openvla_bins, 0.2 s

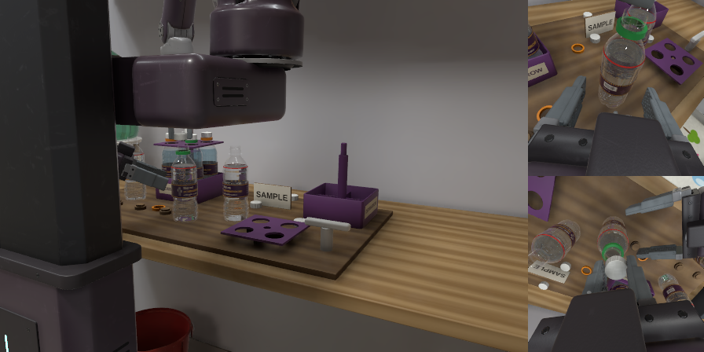R -191 -97 966, 0 98 20, -99 3 -13, 30. L -237 7 971, 88 36 31, 26 18 -95, 79. Base. Camera 315, 0 -98 -20

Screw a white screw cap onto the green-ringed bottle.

130 135 128 128 128 128 72 149 134 134 127 129 129 211 128 128 128
